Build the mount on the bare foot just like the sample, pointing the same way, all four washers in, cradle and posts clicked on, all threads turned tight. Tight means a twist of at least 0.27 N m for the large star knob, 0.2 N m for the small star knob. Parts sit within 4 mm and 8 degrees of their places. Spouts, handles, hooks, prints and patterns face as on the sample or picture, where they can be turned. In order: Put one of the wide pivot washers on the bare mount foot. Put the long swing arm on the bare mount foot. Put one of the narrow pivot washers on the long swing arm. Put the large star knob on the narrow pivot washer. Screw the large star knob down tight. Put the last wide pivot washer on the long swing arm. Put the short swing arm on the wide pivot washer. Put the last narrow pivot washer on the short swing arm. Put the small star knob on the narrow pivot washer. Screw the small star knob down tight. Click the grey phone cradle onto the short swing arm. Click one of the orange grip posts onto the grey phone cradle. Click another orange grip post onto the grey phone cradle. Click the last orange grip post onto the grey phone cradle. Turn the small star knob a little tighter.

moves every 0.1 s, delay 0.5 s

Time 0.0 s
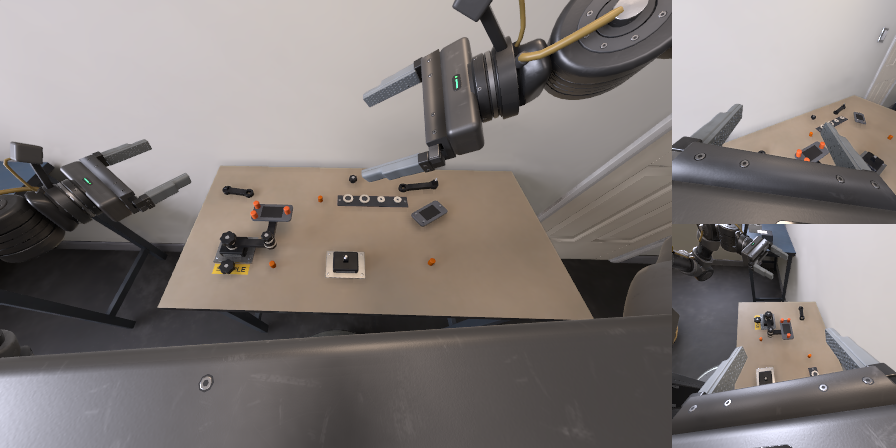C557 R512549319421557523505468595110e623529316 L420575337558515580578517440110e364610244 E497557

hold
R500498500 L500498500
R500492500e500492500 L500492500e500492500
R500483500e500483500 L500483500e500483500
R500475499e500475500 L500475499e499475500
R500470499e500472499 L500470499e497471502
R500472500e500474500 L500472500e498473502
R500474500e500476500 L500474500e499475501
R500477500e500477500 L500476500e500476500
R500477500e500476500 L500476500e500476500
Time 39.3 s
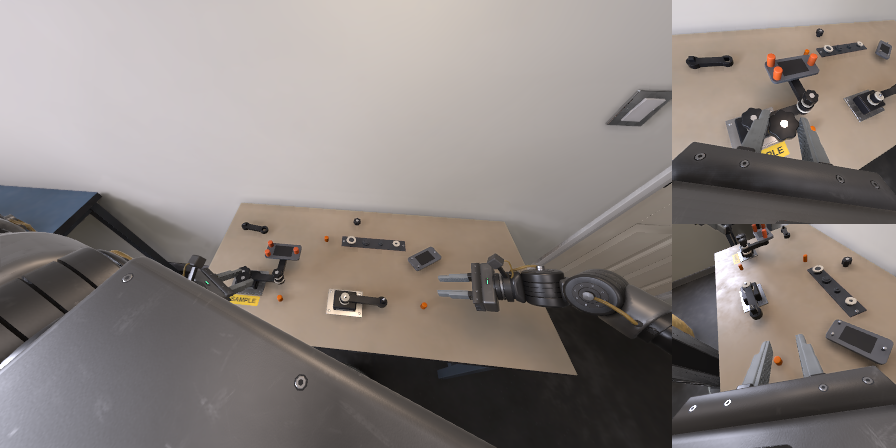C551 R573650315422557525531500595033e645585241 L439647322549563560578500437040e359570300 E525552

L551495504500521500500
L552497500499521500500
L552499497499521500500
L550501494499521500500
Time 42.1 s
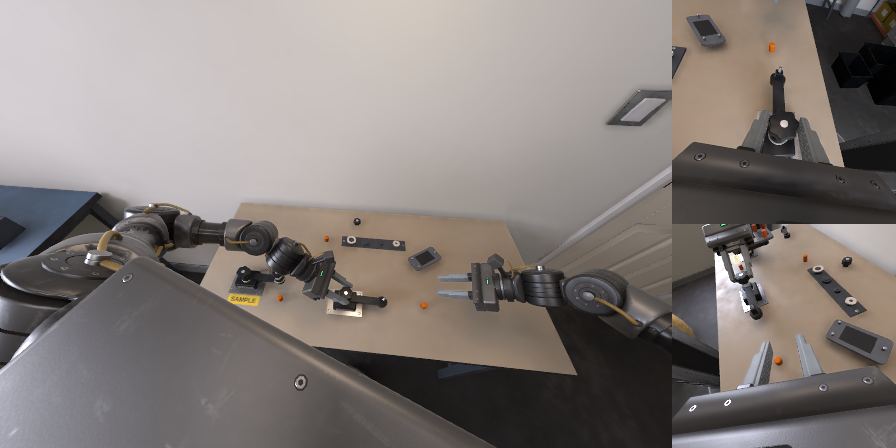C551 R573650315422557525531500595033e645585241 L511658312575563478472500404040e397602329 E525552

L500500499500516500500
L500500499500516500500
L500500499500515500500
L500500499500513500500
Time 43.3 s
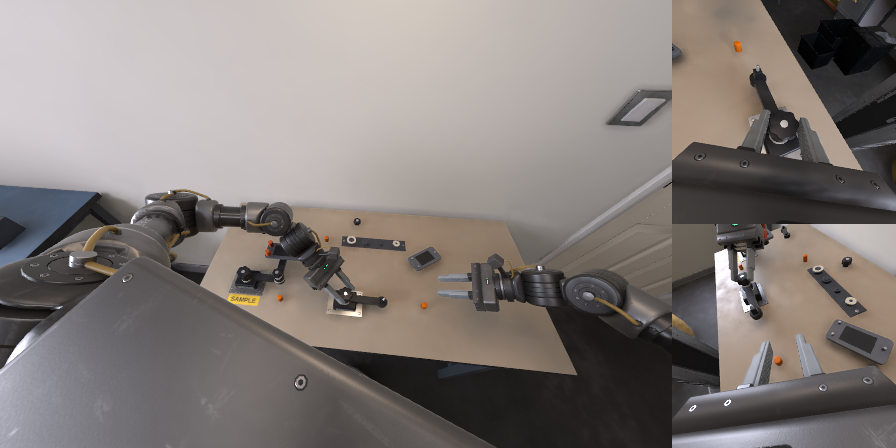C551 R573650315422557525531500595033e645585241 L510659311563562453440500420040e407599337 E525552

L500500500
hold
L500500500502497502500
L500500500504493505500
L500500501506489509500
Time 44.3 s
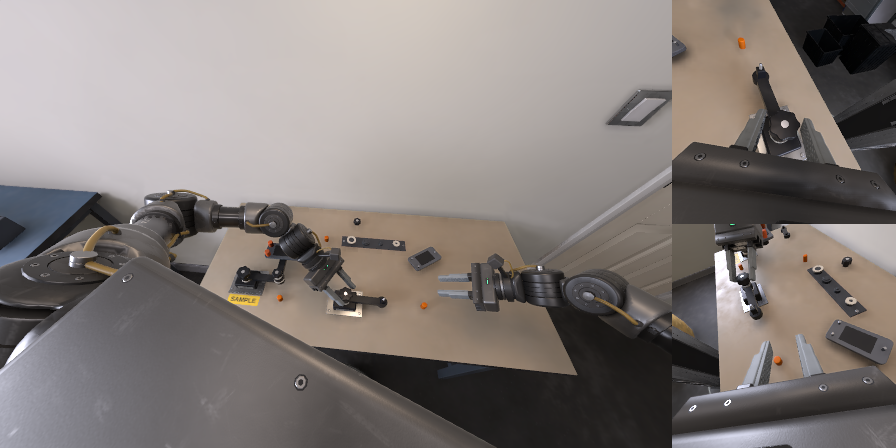C551 R573650315422557525531500595033e645585241 L510659311562568461446500416050e407599337 E525552

L499500500504489510500
L499500500503489510500
L499501500503490510500
L499501500503490511500
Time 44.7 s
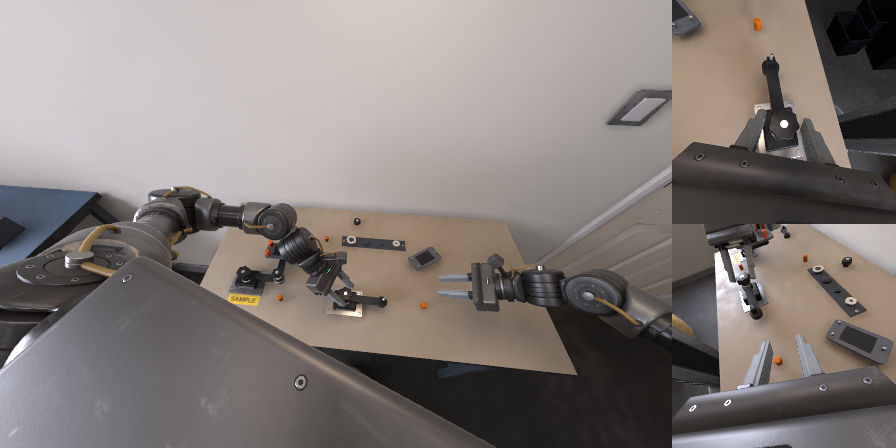C551 R573649315422557525531500595033e645585241 L510659312558577473459500409050e409598339 E525552

L499501501503490511500
L499501501502489511500
L499501501501489511500e540487514
L499500500501490511500e542480517
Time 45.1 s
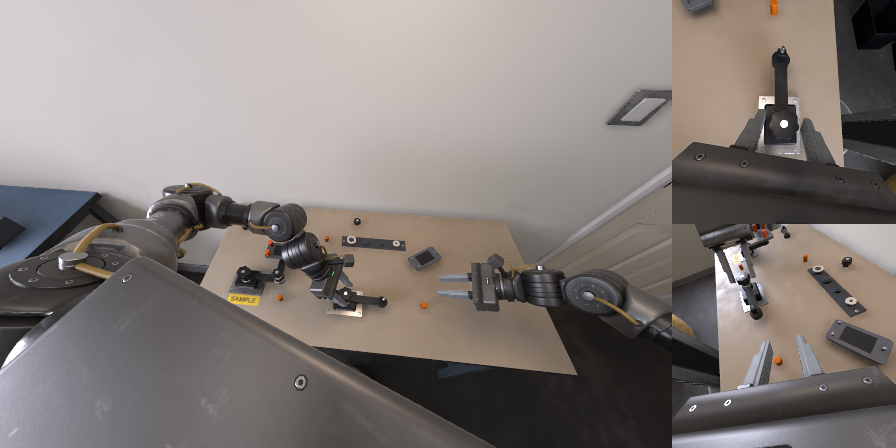C551 R573649315422557525531500595033e645585241 L510659312550585485472500404050e415598342 E525552

L499500500501490511500e546475516
L499501500501489511500e548473514
L499501501500489511500e546471511
L499501501500489511500e544472509
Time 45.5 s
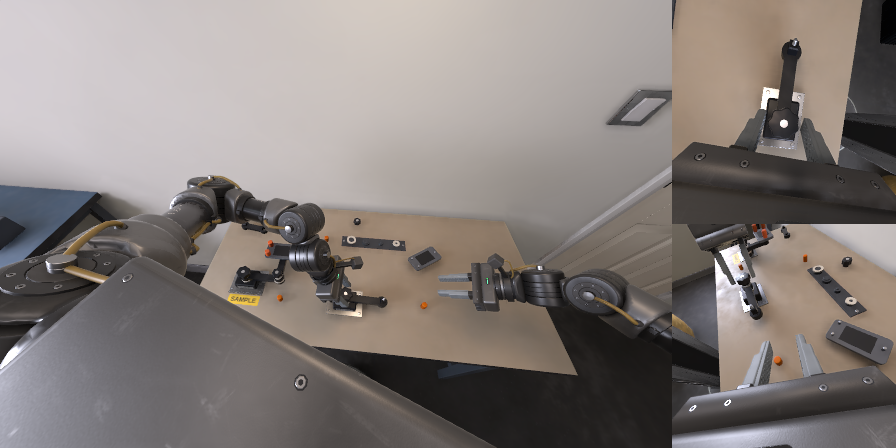C551 R573649315422557525531500595033e645585241 L509659312539592494486500401050e428596346 E525552

L499500500499489511500e542473505
L499501499499488512500e543474502
L499501500498487513500e542473499
L500501500498487513500e538474498
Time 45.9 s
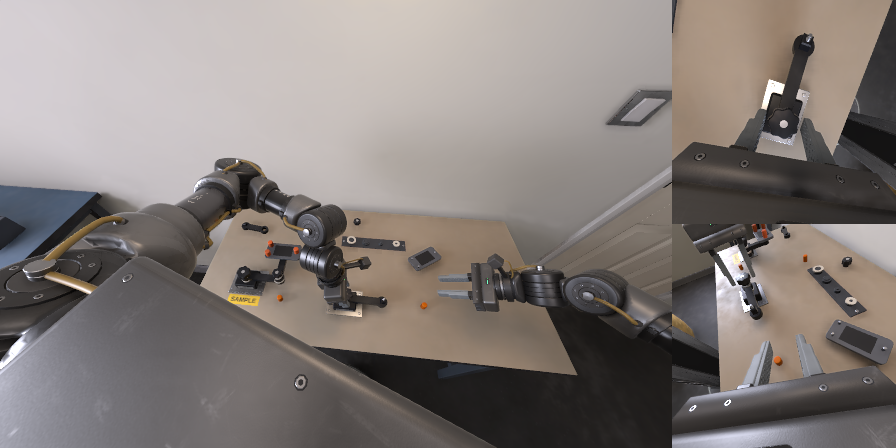C551 R573650315422557525531500595033e645585241 L509660312526596500499500400050e444588352 E525552

L500500500498490510500
hold
hold
hold
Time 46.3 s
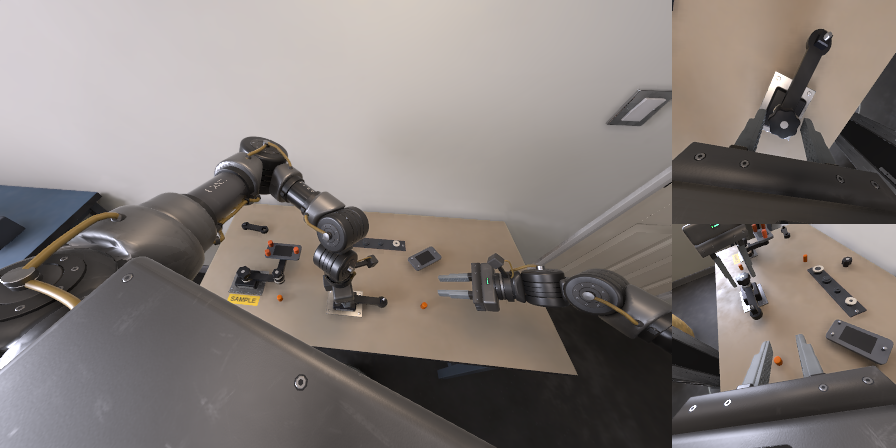C551 R573649315422557525531500595033e645585241 L509660312509600502517500401050e464575354 E525552

L500500500500500500484
hold
hold
hold
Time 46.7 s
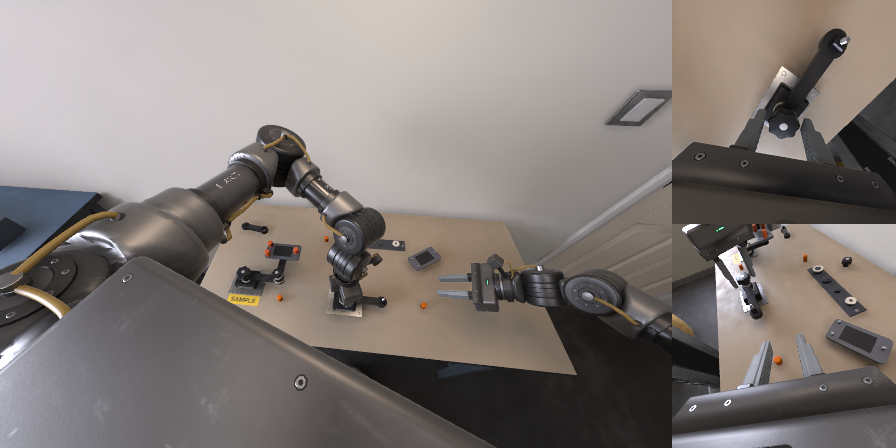C551 R573650315422557525531500595033e645585241 L508661312500600500526500403050e470571354 E525552

hold
L500499500500500500492
hold
hold
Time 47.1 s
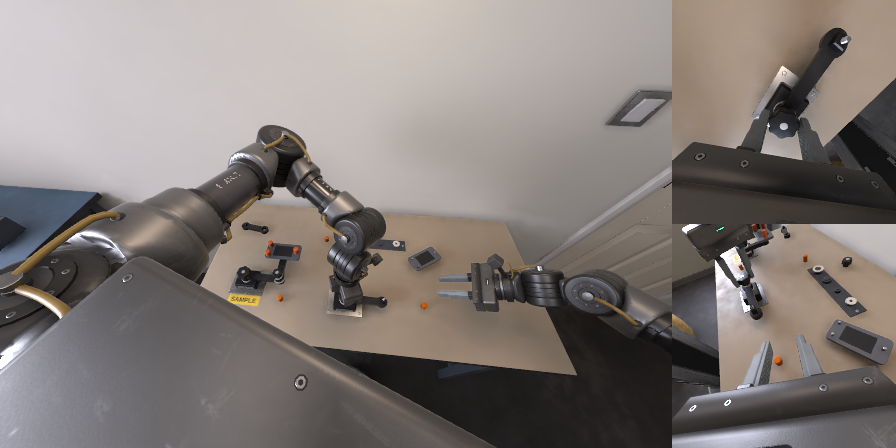C551 R573650315422557525531500595033e645585241 L509661312500600500526500403040e471571354 E525552

L500500500500519500500e508484501
L500500500500539500500
L500500500500551500500e508485500
L500500500500552500500
L500500500500553500500
L500500500500553500500
L500500500500553500500
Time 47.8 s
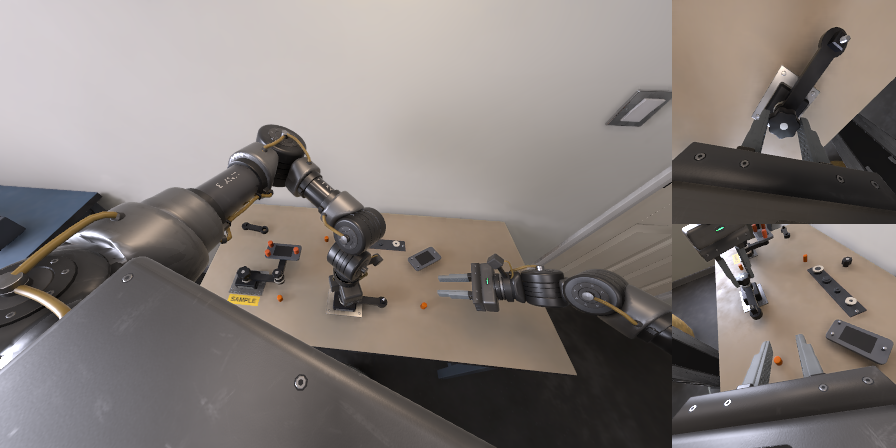C551 R574650315422557525531500595033e645585241 L509660312500600500520500402040e471569354 E525552

L500500500500552500500e505492499
L500500500500553500500
L501500501500553500500e502498499
L501500501500553500500
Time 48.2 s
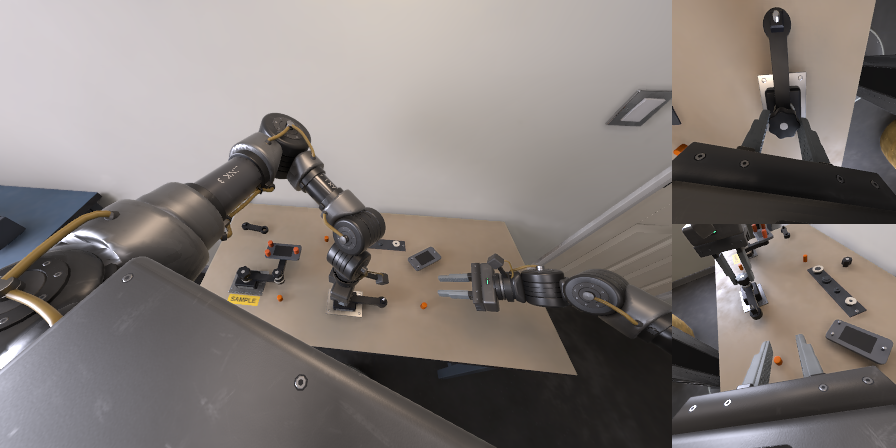C551 R574650315422557525531500595033e645585241 L509660312500600500446500416040e474565354 E525552

L501500501501551500500
L501500501501545500500
L501500501501537500500
L501500501500522500500
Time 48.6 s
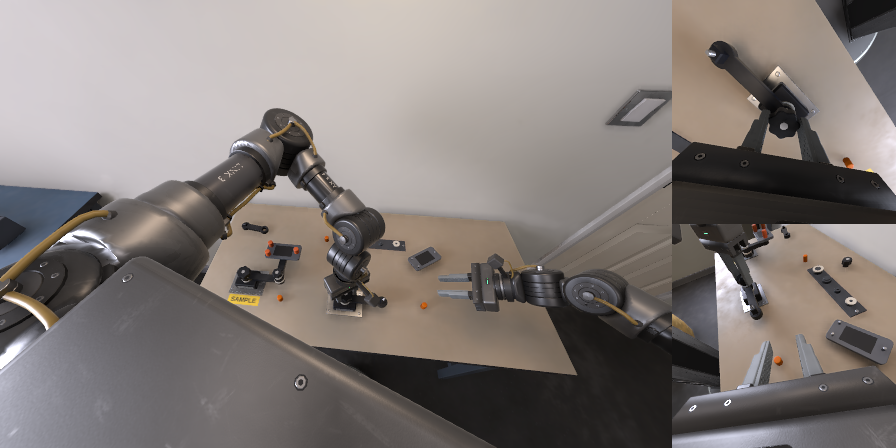C551 R573650315422557525531500595033e645585241 L509661312500600500408500462040e475563354 E525552

L501500501500510500500
hold
hold
hold
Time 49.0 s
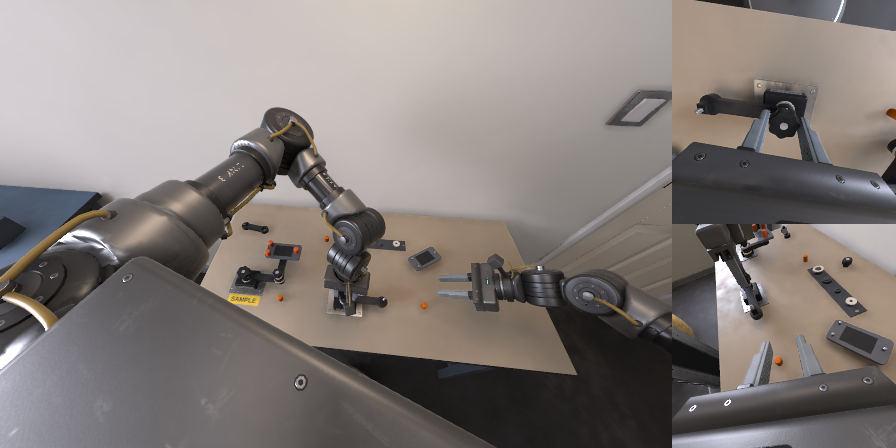C551 R574650315422557525531500595033e645585241 L509660312500600500404500527040e475563354 E525552

L500500500500500500500
hold
hold
hold
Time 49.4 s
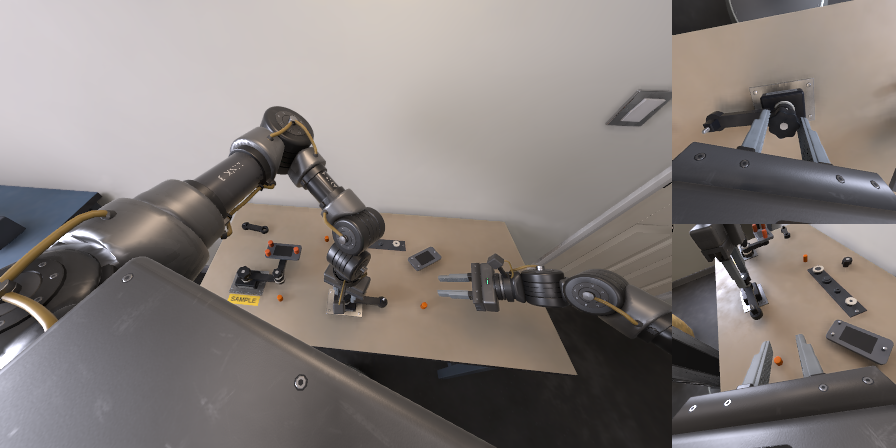C551 R574650315422557525531500595033e645585241 L509660312500600500411501546040e475562354 E525552

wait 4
L500500500500500500510
L500500500500500500509
hold
hold
L500500500500495500500
L500500500501475501500
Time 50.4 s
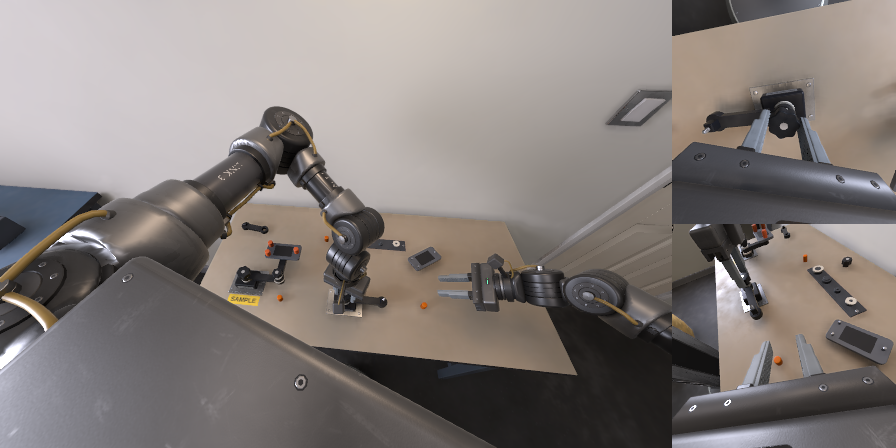C551 R573650315422557525531500595033e645585241 L508660312501600500411501546042e474562354 E525552

L501500500501455501500
L501500500500442500500
L500500500500440499500
L499500501500439499500e496503501
L499500500500440500500
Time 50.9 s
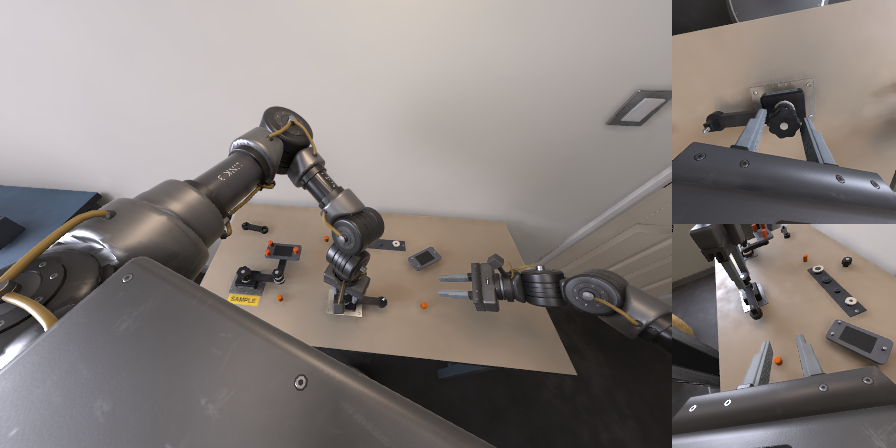C551 R573650315422557525531500595033e645585241 L509661312501600500409501542049e475563354 E525552

L500500500500439500500
L501499499500439500500
L500500500500440500500
L500500500500440500500e500500500
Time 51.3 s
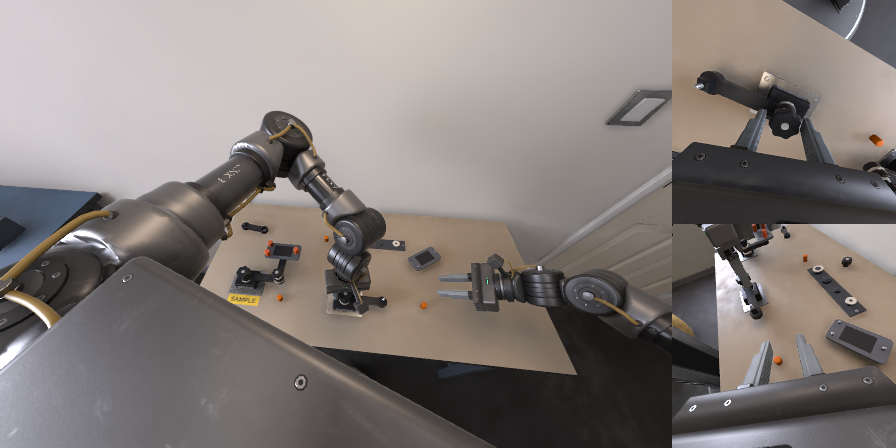C551 R573650315422557525531500595033e645585241 L509661312500600500404500471049e474565354 E525552

L499500501500439500500e502492501
L500499500500439499500
L500500500500440500500e501498500
L500500499500440500500
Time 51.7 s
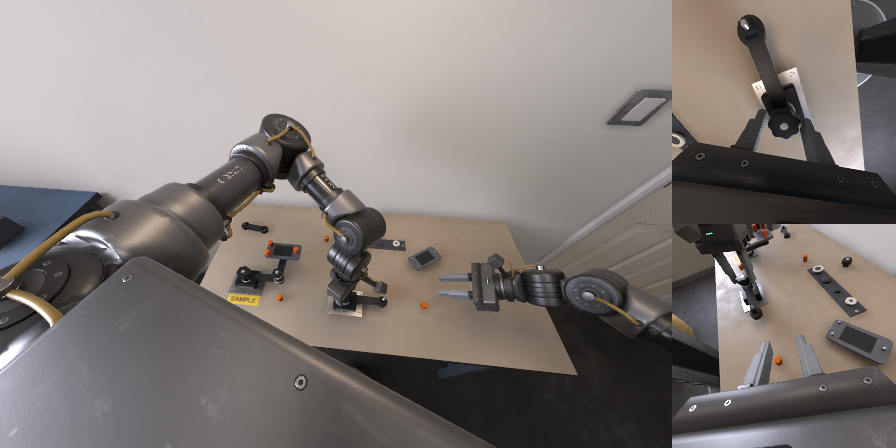C551 R573649315422557525531500595033e645585241 L509660312500600500454500411049e473566354 E525552

L500500500500439500500
L500500500500440500500
L500500500500440500500e502496500
L500500500500440500500e505491500
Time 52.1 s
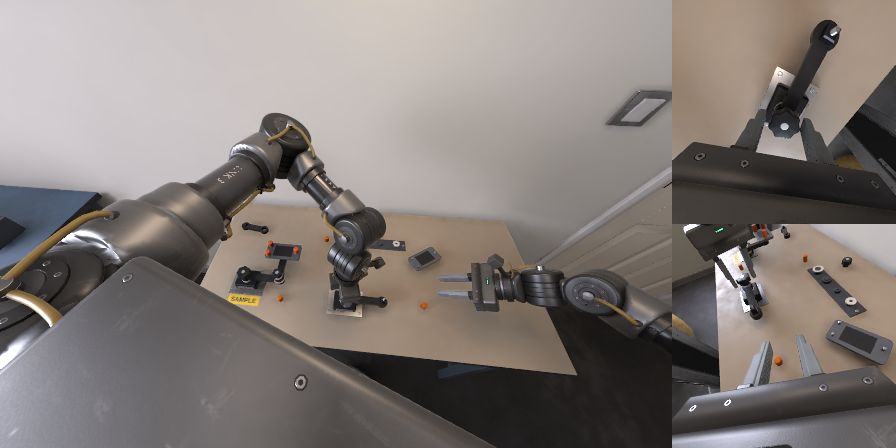C551 R573650315422557525531500595033e645585241 L509661313500600500522500402049e473565354 E525552

L500499500500440500500
L500500499500439500500
L499500500500439500500
L499500500500439500500e499504499
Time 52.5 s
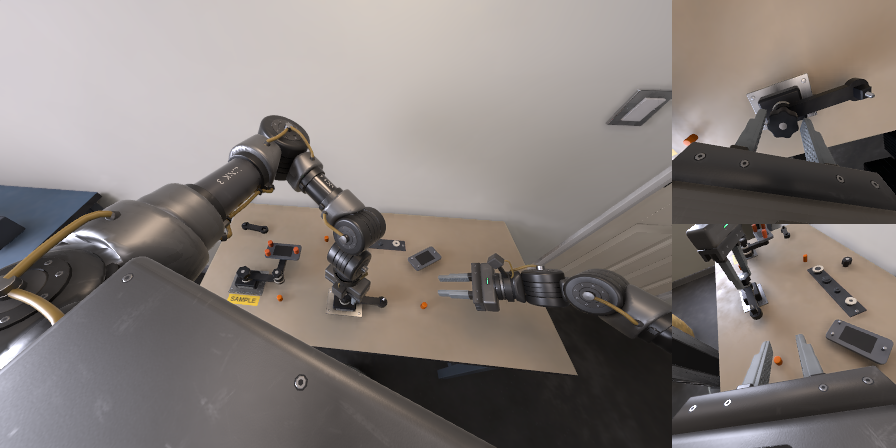C551 R573649315422557525531500595033e645585241 L509660312500600500590500456049e473566354 E525552

L499500500500440500500
L500500500500439500500e504492500
L500500500500439500500
L501499501500442500500e503494500
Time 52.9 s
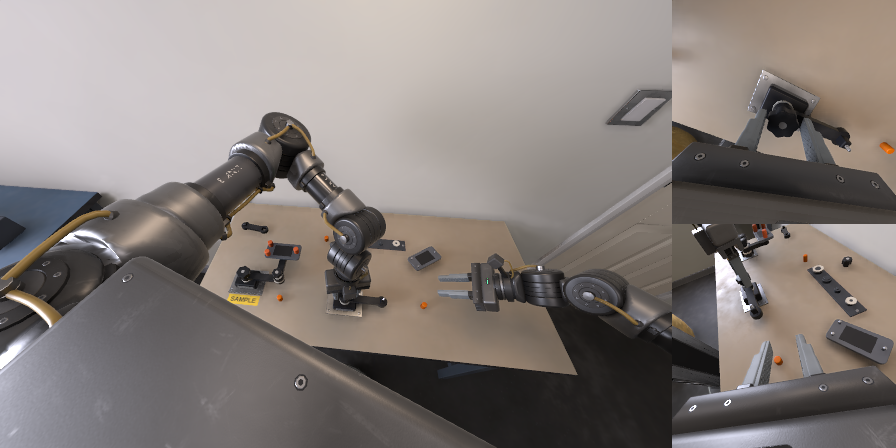C551 R573649315422557525531500595033e645585241 L509660312500600500597500523049e473565354 E525552

L500500499500450500500
L500500500500462500500
L499500499500478500500
L500500500
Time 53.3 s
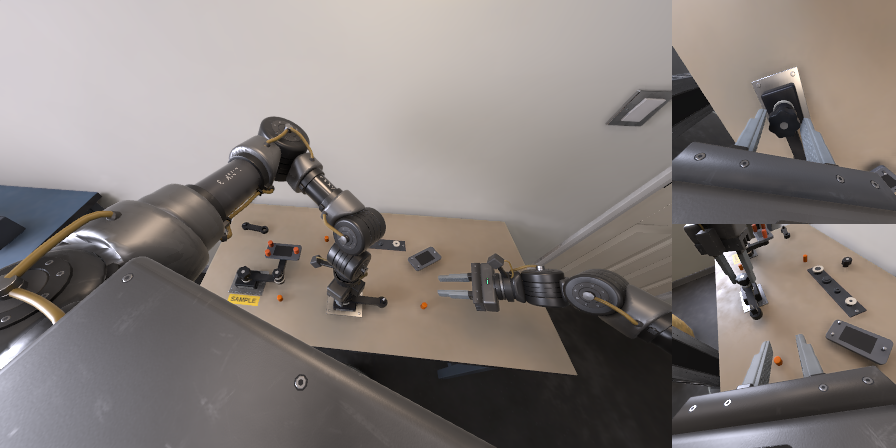C551 R574650315422557525531500595033e645585241 L509661312500600500552500586049e473566354 E525552

hold
L500500500500500500485
hold
hold
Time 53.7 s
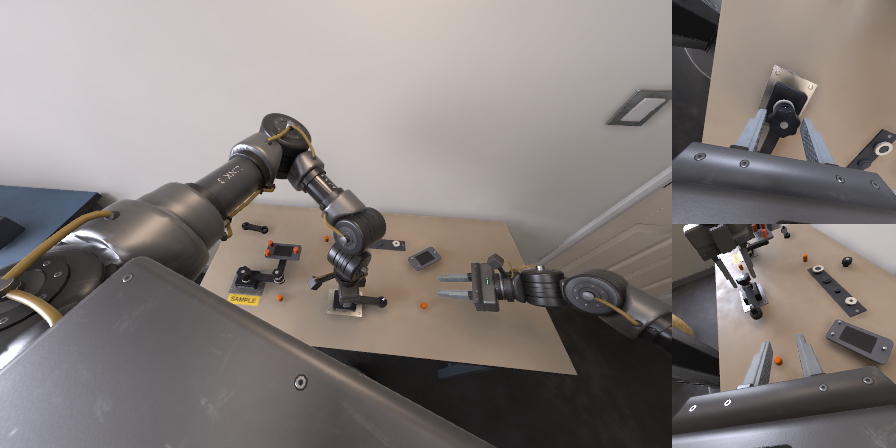C551 R573650315422557525531500595033e645585241 L509660312500600500488500599049e473566354 E525552

hold
L500500500500505500500
L500500500500524500493
L500500500500544500500e503494500
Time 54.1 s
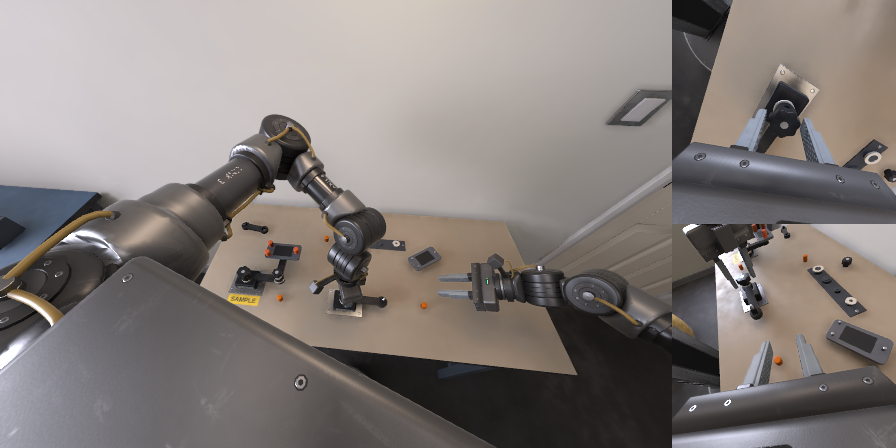C551 R573650315422557525531500595033e645585241 L509660312500600500480500598042e473566354 E525552

L500500500500557500500
L500500500500559500500
L500500500500560500500
L500500500500559500500e503494500
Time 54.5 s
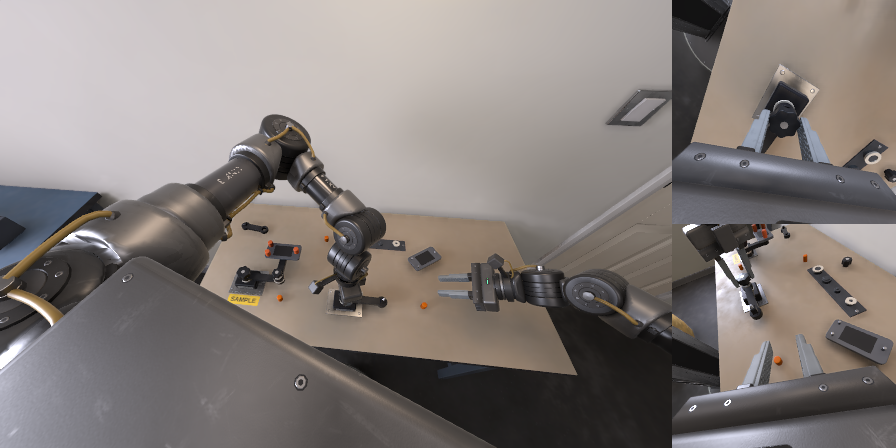C551 R573650315422557525531500595033e645585241 L509660312500600500481500598040e473566354 E525552

L500500501500560500500
L500500501500560500500
L500500501500560500500
L500500501500559500500e505492499
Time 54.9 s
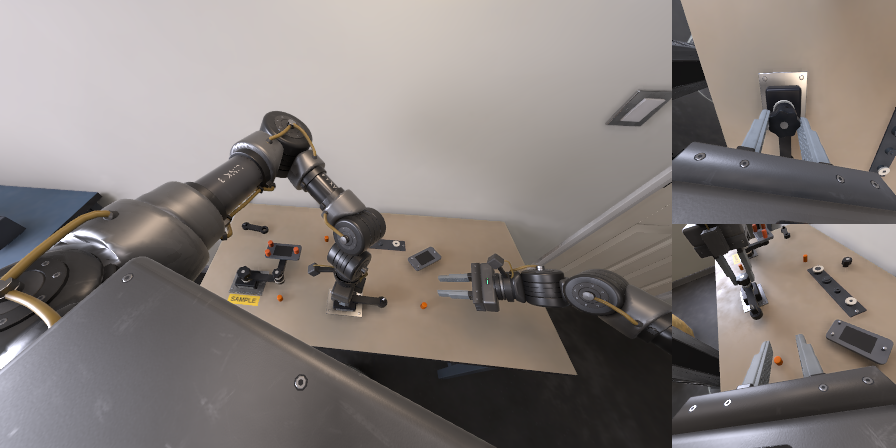C551 R573650315422557525531500595033e645585241 L509661312500600500553500585040e474564354 E525552

L501500501501560500500
L501500501501560500500
L501500501501559500500
L501500501500559500500
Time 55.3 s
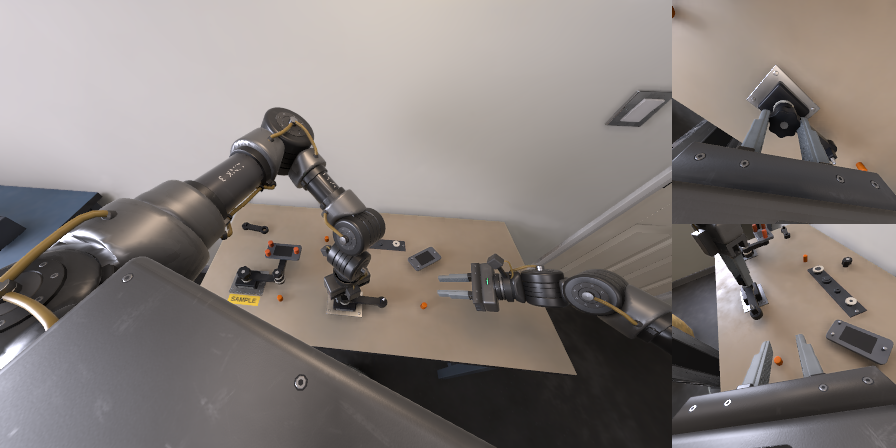C551 R573650315422557525531500595033e645585241 L509661312500600500595500532040e475563354 E525552

L501500501501559500500e506493498
L501500501501559500500
L502500501501559500500
L502500500501560500500
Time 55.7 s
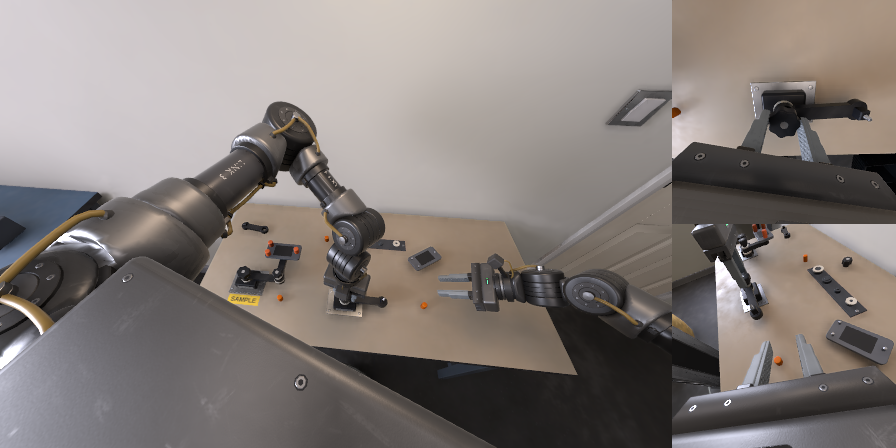C551 R574650315422557525531500595033e645585241 L509661312500600500590500456040e476560354 E525552

L502500500501560500500e507494498
L502500500501560500500
L502500500501560500500
L502500500501559500500e508493497
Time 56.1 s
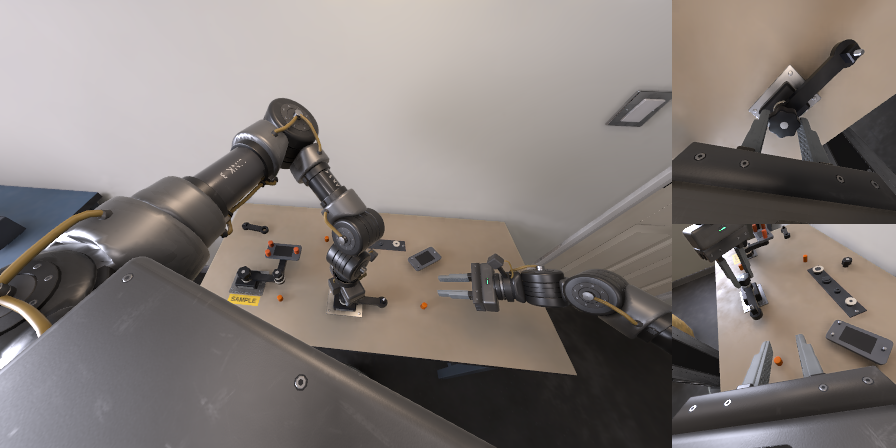C551 R574650315422557525531500595033e645585241 L508661312500600500534500406040e478558354 E525552

L502500500501559500500e504498499
L501500499500560500500e498506500
L501500499500560499500
L501500499500557499500
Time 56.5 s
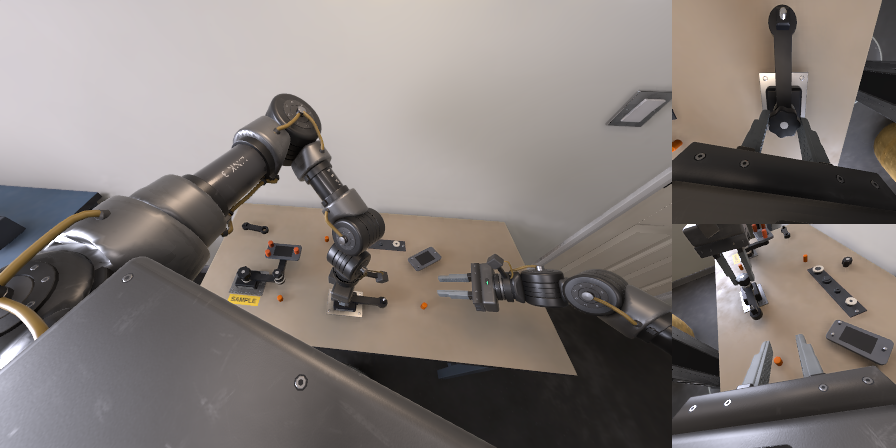C551 R574650315422557525531500595033e645585241 L508661312500600500449500414040e480556353 E525552

L501500499500549500500
L501500499500537500500
L501500499500522500500
hold
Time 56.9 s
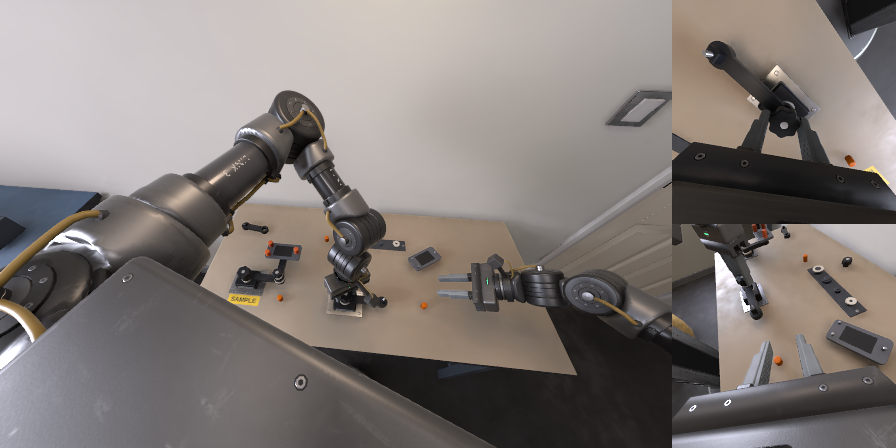C551 R573650315422557525531500595033e645585241 L508661313499600500406500465040e480555353 E525552

hold
hold
L500500499500500500510
L500500499500500500509
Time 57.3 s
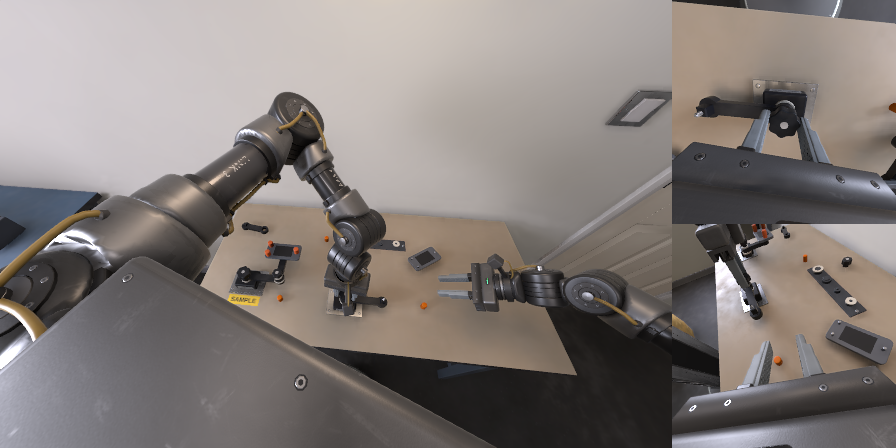C551 R573650315422557525531500595033e645585241 L509661313500600501406500533040e480555353 E525552

hold
L500500500500499500500
L500500500500494500500
L500500500500475500500e499501501
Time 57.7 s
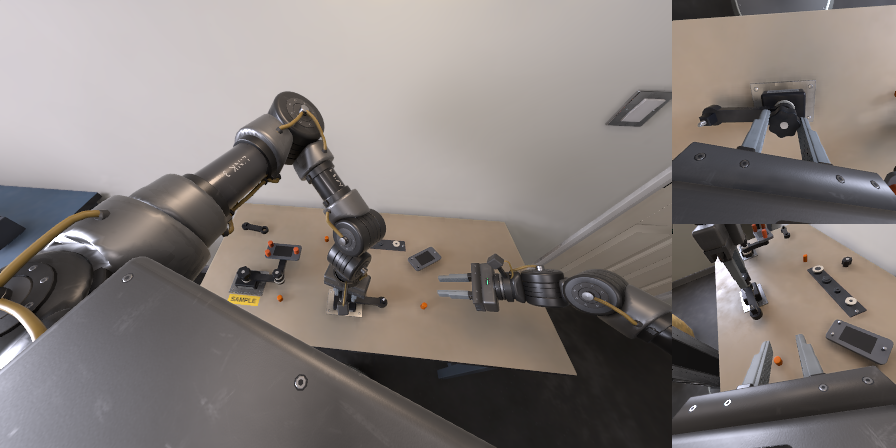C551 R573650315422557525531500595033e645585241 L509661312500600501407500537040e480555353 E525552

L500500500500455500500
L500500500500443499500
L500500500500440499500e496503502
L499500500500440500500
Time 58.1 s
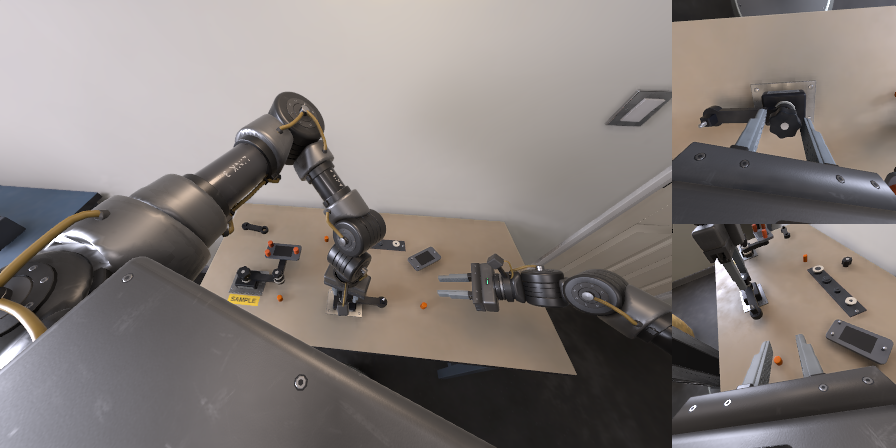C551 R573650315422557525531500595033e645585241 L509661312500600501407500537049e480556353 E525552

L500500500500440500500
L500500500500440500500
L500500500500439500500
L499500500500439500500
